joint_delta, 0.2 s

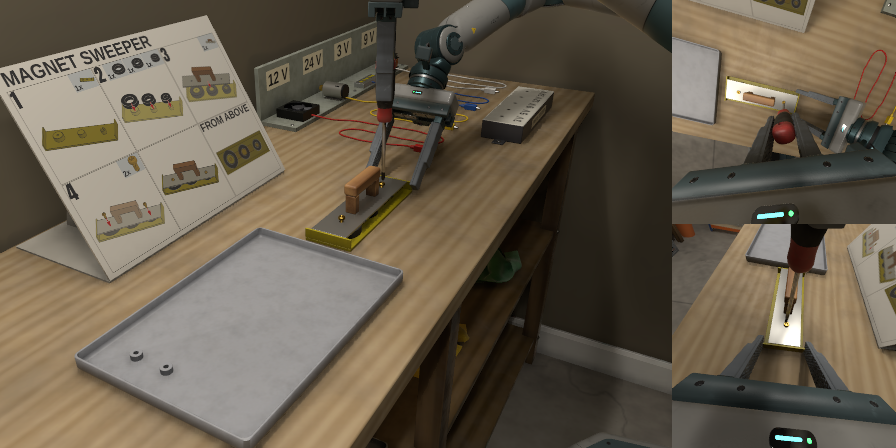R joints 93 52 -109 115 -75 32 -29, 569 -106 22, 13 69 -71, 98 -19 0, 75. L joints 122 5 -112 86 124 -76 83, 577 -63 187, 0 0 -100, 20 -98 0, 32. Torso joints 628. Camera 338 875 473, 28 -83 -48, -95 -32 0

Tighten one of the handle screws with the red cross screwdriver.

R501500500500501501500490 L548479430501565550852468 T499
